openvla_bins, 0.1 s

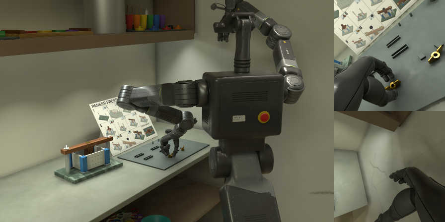R 305 -387 2021, 1 97 24, -18 -23 96, 96, tips 15 -12 123, 21 106 124, 4 106 125, -13 107 122, -28 104 102. L 19 218 1909, 0 97 24, 81 14 -57, 25, tips 15 -27 124, 24 -67 125, 6 -67 125, -10 -40 66, -21 -39 60. Base. Camera 1515, -1 -97 -24

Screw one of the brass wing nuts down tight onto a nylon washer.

128 128 128 128 128 128 255 128 128 128 128 128 128 128 128 128 128 128 128 128 128 128 128 129 128 128 128 128 43 128 128 128 128 128 128 128 128 128 128 128 128 128 128 128 128 128 128
